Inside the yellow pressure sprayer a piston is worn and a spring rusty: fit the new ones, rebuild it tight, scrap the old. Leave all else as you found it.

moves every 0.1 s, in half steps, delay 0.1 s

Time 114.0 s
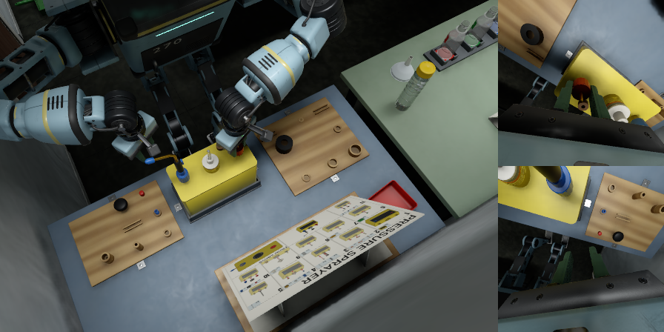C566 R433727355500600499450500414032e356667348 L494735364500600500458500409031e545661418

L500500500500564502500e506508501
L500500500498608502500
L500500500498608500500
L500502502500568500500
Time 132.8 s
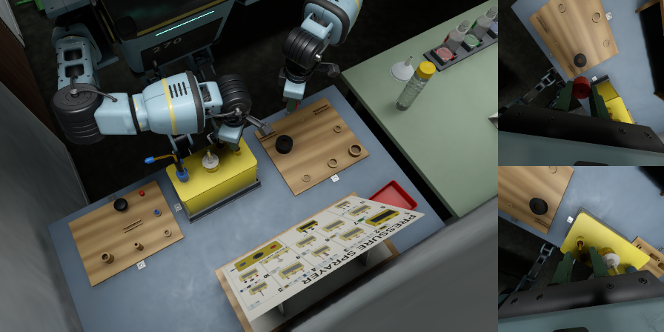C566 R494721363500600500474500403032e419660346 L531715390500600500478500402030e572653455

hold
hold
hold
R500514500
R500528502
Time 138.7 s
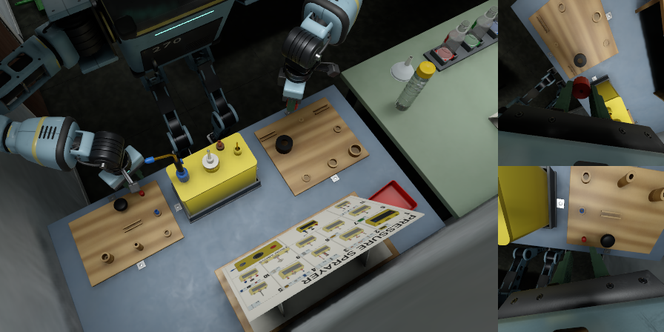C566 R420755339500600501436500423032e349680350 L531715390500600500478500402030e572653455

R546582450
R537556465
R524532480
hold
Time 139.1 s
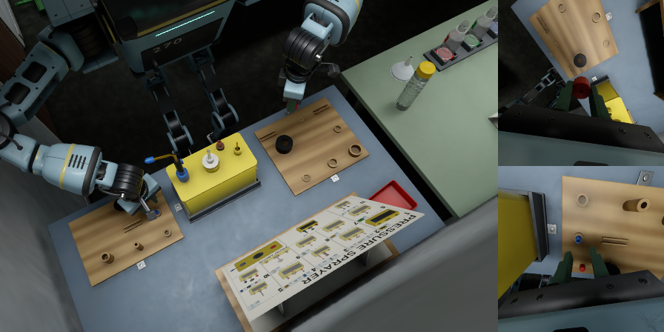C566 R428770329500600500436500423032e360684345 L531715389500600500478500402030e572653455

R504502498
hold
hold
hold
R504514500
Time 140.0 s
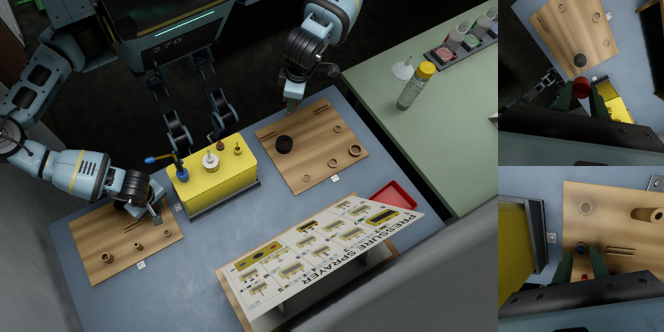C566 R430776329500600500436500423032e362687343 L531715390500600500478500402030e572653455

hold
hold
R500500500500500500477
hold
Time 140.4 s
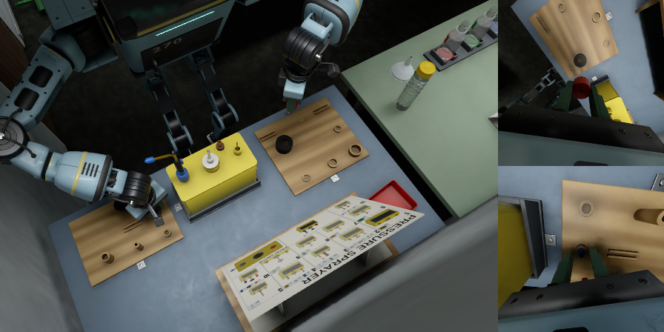C566 R430777329500600500436500423028e363687343 L531715390500600500478500402030e572653455

hold
hold
hold
hold
R500476500500500500497
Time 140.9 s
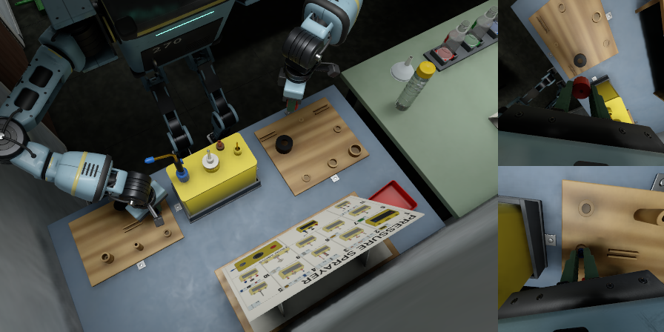C566 R430777329500600500436500423012e363687343 L531715390500600500478500402030e572653455

R496450502
R479430510
R458420524e442464527
R443416541
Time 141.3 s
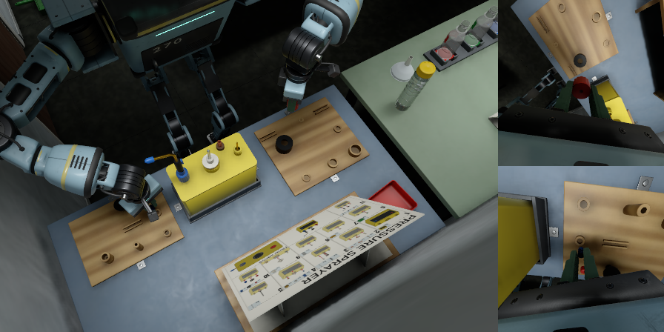C566 R426764331500600500436500423011e355682347 L531715390500600500478500402030e572653455

R442414555500498500500
R465412565502496500500
R500412568502492502500
R539412563500486502500
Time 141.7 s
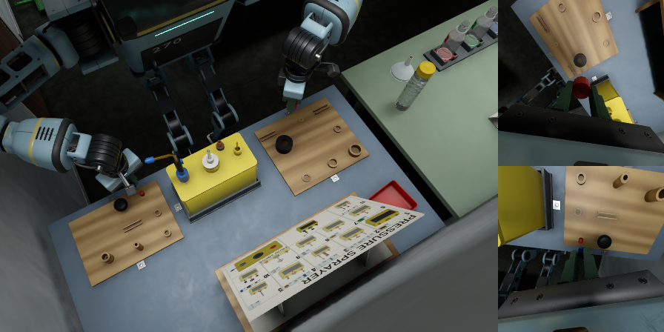C566 R419745344501600500438500422011e343678354 L531715390500600500478500402030e572653455

R567414553500480502500e557454467
R578416548502480502500e575444462
R584418545502482500500e588438467
R588422543502484500500
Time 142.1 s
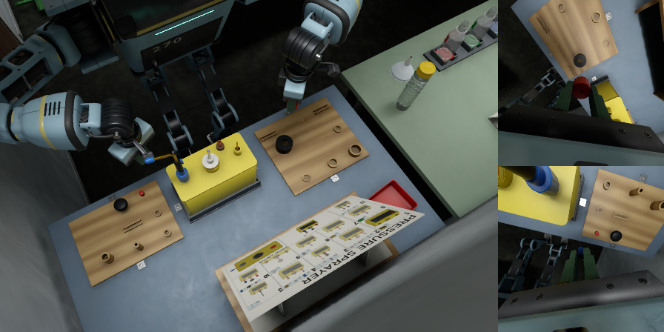C566 R434727355500600500449500414011e358666347 L531715389500600500478500402030e572653455

R590426541500486500500
R597432538500490500500
R601446538500492500500e612452491
R610464539e618458498
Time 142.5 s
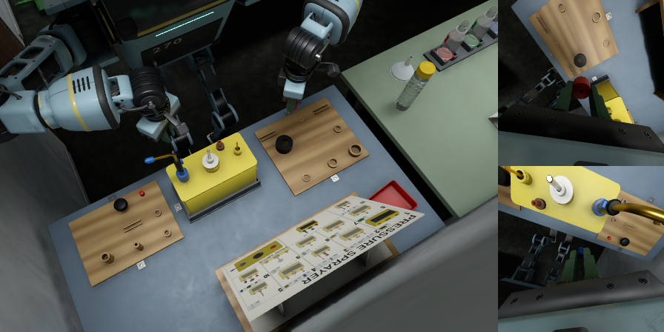C566 R455712363500600500457499410011e380655344 L531715390500600500478500402030e572653455

R616480539500496500500e625472504
R619500526502494500500e621490508
R621510508500488498500
R613520483500482498500
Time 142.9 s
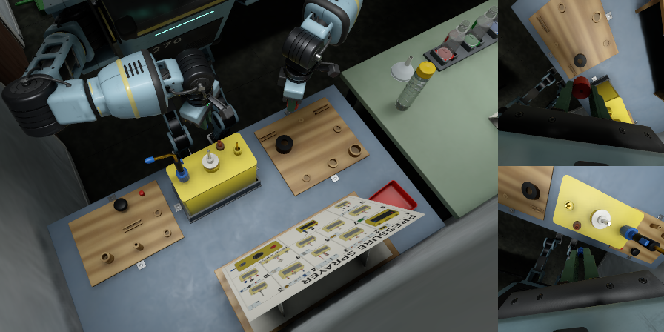C566 R480711369499600500462500408011e407652346 L531715390500600500478500402030e572653455

R600524466500478498500
R571522466500482498500
R544514474500488498500
R519506484
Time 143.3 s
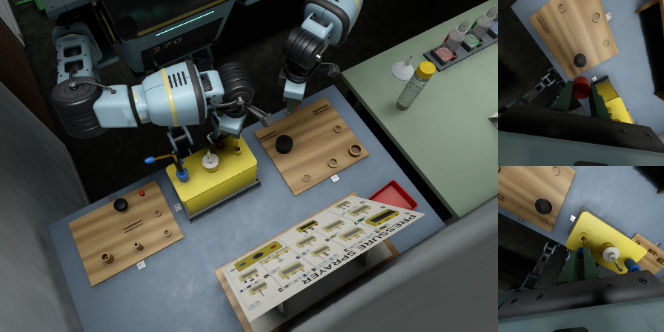C566 R497715364499600501473500404011e421657348 L531715390500600500478500402030e572653455

hold
R500502498498500498500
hold
hold
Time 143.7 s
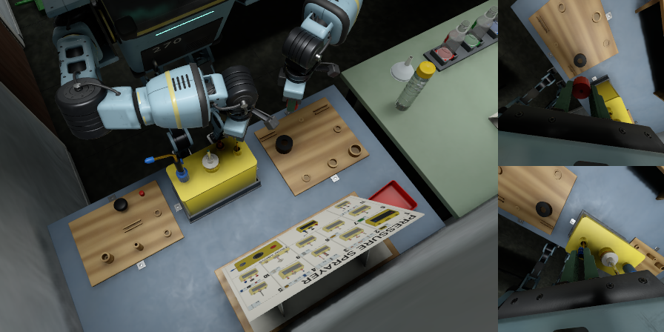C566 R497715363500600500474500403011e421658348 L531715390500600500478500402030e572653455

hold
hold
R486508499e490496497
R476516500e479496494
R482516501e483502493
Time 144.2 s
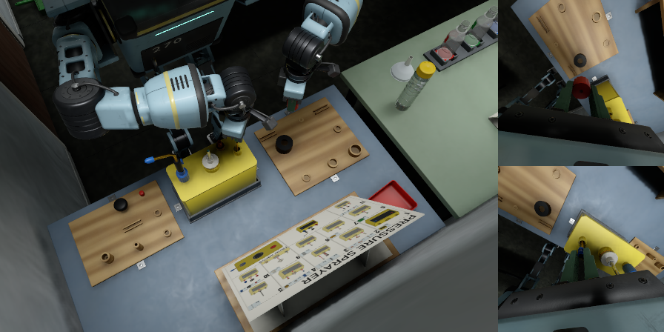C566 R495717363500600500474500403011e419657347 L531715390500600500478500402030e572653455

R492512501
R500508500
R500510500
R500512500
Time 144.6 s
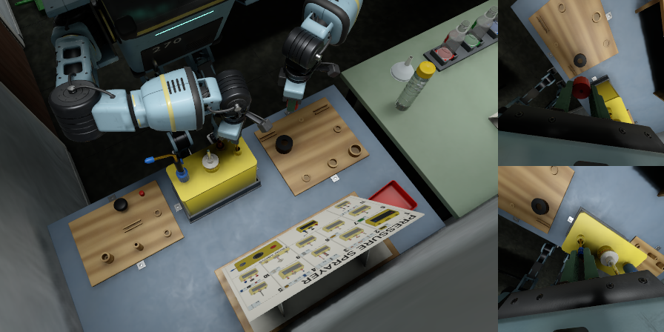C566 R494719363500600500474500403011e418658346 L531715390500600500478500402030e572653455

R500512500
hold
hold
R500500502
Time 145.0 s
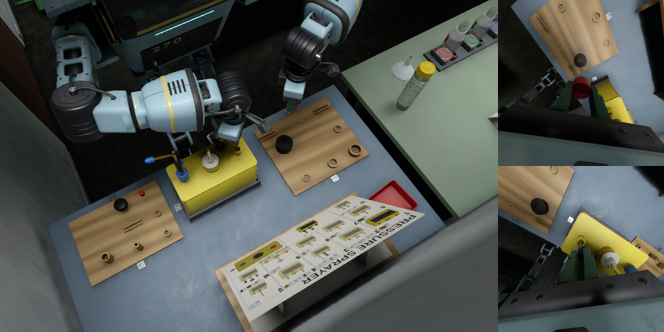C566 R494720363500600500474500403011e418659346 L531715390500600500478500402030e572653455

R500496502
R500496502
hold
R500502502
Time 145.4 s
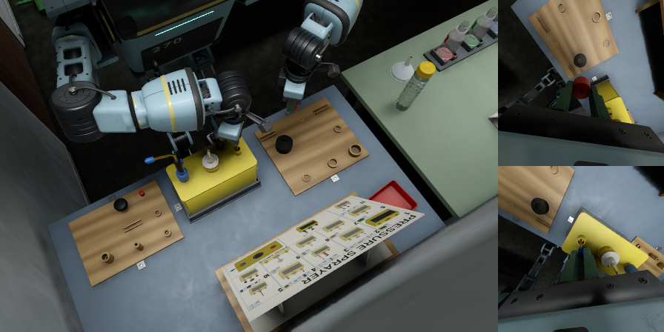C566 R494719363500600500474500403011e419659346 L531715390500600500478500402030e572653455

R500504500
R500506500
R500506500
hold
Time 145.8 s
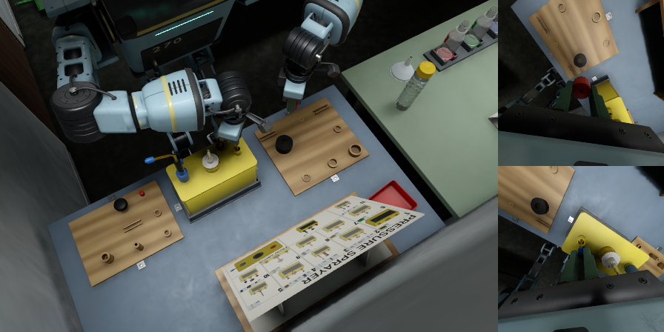C566 R494720363500600500474500403011e419659346 L531715390500600500478500402030e572653455

hold
hold
R500516500
R500530500
R498534500
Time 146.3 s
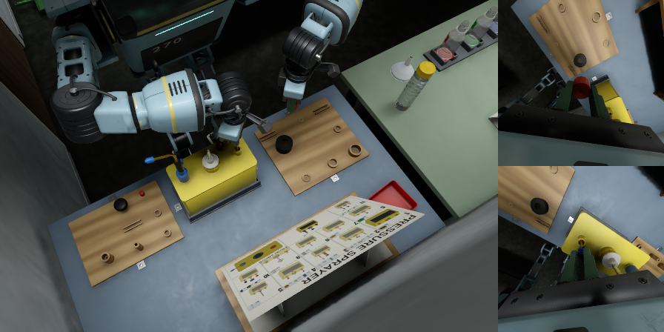C566 R494723363500600500474500403011e419661346 L531715390500600500478500402030e572653455

R498528500
R500522500
R500516500
R500512500
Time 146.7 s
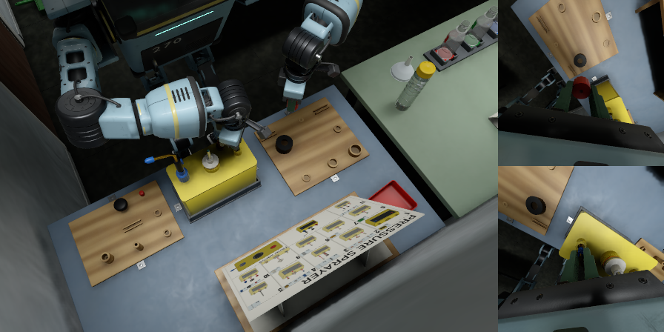C566 R494728363500600500474500403011e419664345 L531715390500600500478500402030e572653455

R500514500
hold
hold
R498508500502500502500
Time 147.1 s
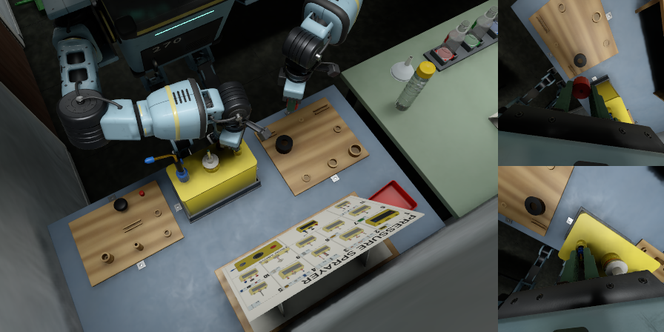C566 R494729363501600499474500403011e419664345 L531715390500600500478500402030e572653455

hold
hold
R500506498e502496502
R500504498
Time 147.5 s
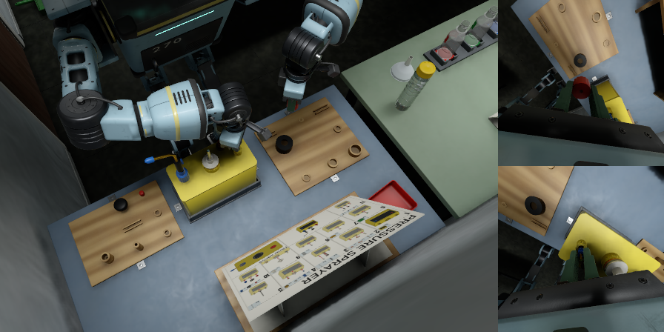C566 R494729363500600500474500403011e419664345 L531715390500600500478500402030e572653455

R502502498
R502502502
R500502504
R496502504
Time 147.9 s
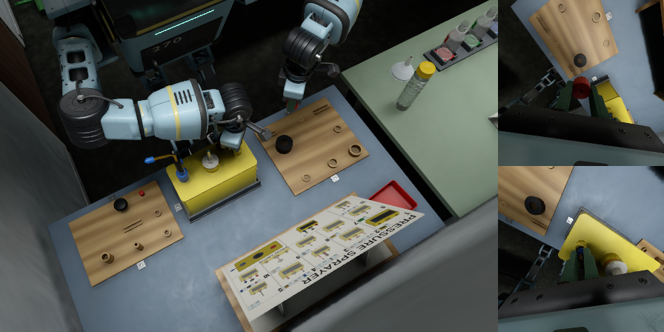C566 R494729363500600500474500403011e420664345 L531715390500600500478500402030e572653455

hold
R494502500
R496502498
R498502496
